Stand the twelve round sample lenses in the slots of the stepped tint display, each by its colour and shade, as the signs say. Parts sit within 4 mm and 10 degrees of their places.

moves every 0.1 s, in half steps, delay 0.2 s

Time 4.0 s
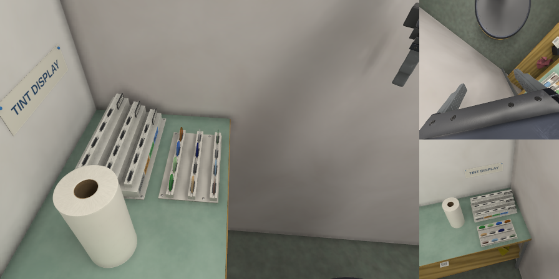C545 R604573381500600501437500423110e618478306

hold
B502500504
B509500513
B518499526
B526499539
B533500550
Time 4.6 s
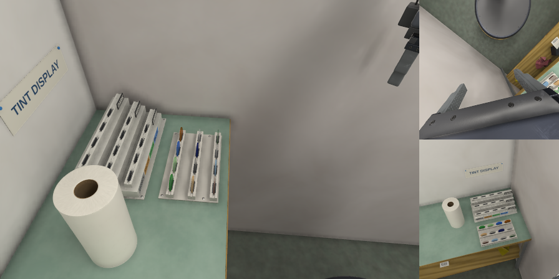C545 R597573382500600501440500420110e614478308

R498500500 B538501559
B543501566
B547500572
B548500573
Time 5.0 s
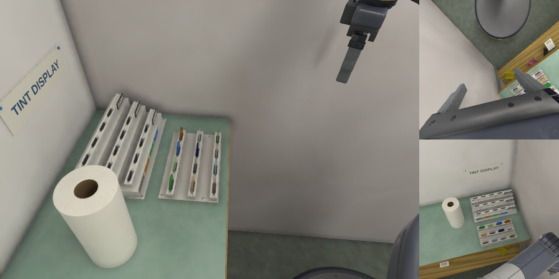C545 R565573384500600501455500411110e595478314

B548501573
B547501571
B544501567
B539500560
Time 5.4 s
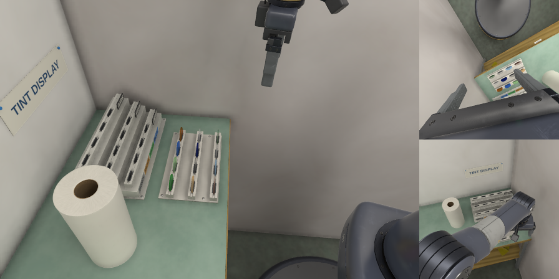C545 R519573377500600500478500402110e569478316

B533500552
B526500541
B518500528
B510500516
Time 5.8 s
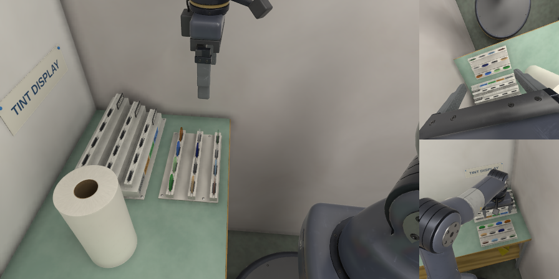C545 R497573368500600500492500400110e551478314

hold
hold
hold
hold
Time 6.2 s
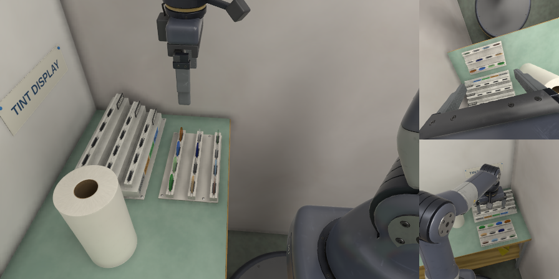C545 R493573366500600501494501400110e548478314

R506504501500490500460
R513510504500476500460
R524522508500460500460
R532532513500448500460
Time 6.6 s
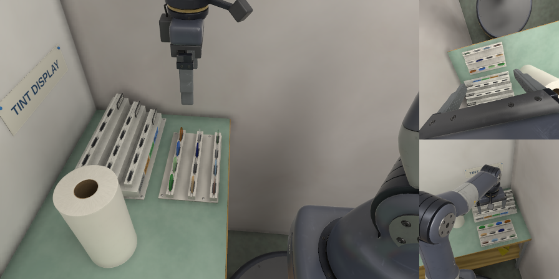C545 R494574366500600501503501400099e548478314

R539538516500442500460
R541542516500440500460
R543544513500440500460
R541544514500440500460
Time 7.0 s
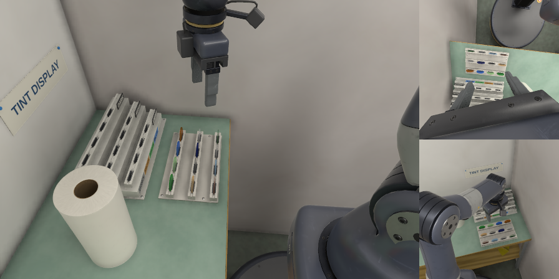C545 R502582369500600500544500410063e549478316

R539546514500442500468
R539548516500440500500
R537546514500440500500
R534546513500440500500
